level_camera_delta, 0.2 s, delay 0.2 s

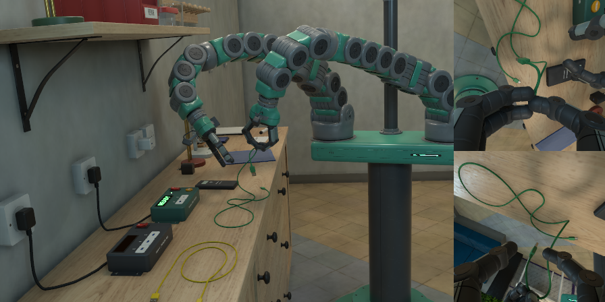R -27 353 1451, 52 79 -33, -2 40 92, 67, tips 0 -24 145, 12 96 134, -12 24 147. L 70 328 1466, -23 93 27, -85 -33 41, 0, tips 0 8 130, 12 -3 131, -12 -3 130. Camera 1279, -2 22 98, 100 8 0

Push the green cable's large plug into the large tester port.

R528511512502500483500t500500500i500500500m500500499 L511494509498516504501t500497498i500502499m500501499
